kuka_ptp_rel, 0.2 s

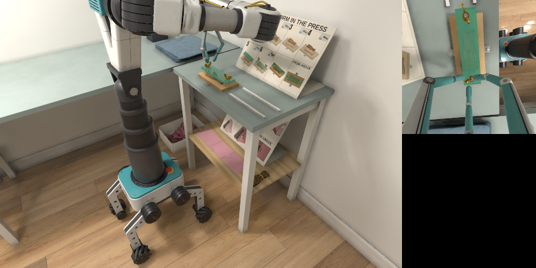R joints 80 22 -84 122 80 -98 -43, 444 44 885, 0 0 -100, -78 62 0, 25, tips 0 -19 199, 16 9 199, -16 9 199. Torso joints 327. Base. Camera -245 -922 1382, 41 65 -63, 82 -57 -5

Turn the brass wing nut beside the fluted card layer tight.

PTP_REL {A1 -0.31, A2 0.10, A3 -0.26, A4 -0.01, A5 -0.42, A6 0.22, A7 0.14}
GRIP(26.4)
